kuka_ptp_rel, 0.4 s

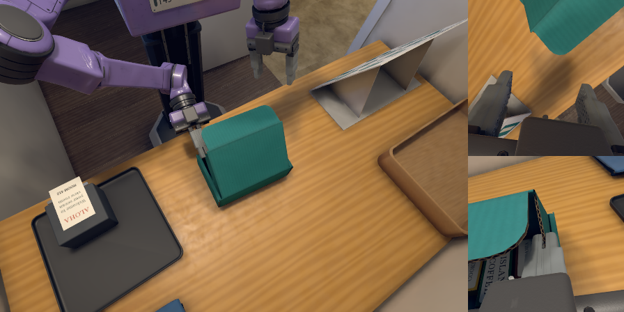R joints 105 25 39 132 -139 -110 172, 482 -120 126, 94 -2 -34, -3 -100 -2, 2. L joints 105 35 93 118 -49 -123 69, 436 84 279, 28 12 -95, -79 -54 -30, 70. Torso joints 766. Base. Camera 748 -216 713, -35 25 -90, 46 89 7

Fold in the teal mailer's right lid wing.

R: PTP_REL {A1 0.19, A2 0.08, A3 0.06, A4 0.16, A5 0.11, A6 0.02, A7 -0.09}
R: GRIP(0.0)
L: PTP_REL {A1 -16.93, A2 -7.90, A3 12.30, A4 -15.48, A5 -7.30, A6 8.19, A7 -33.31}
SET_torso({t1 -1.2})
